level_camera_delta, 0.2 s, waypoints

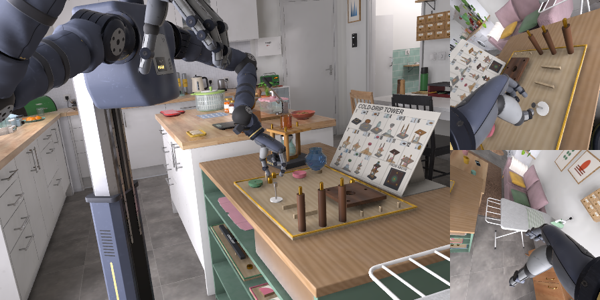R -60 -3 524, 0 100 0, 97 0 -25, 96, tips 15 -12 123, 21 106 124, 4 106 125, -13 107 122, -28 104 102. L 133 385 1175, 0 100 0, -92 0 38, 17, tips 15 -24 124, 15 -69 126, 6 -43 74, -10 -40 66, -21 -39 60. Base. Camera 496, -2 24 97, 100 9 0

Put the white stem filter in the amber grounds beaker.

R500500500 L500519500499500500500t500500501i500500500m500500500r500500500l500500500 B500500500
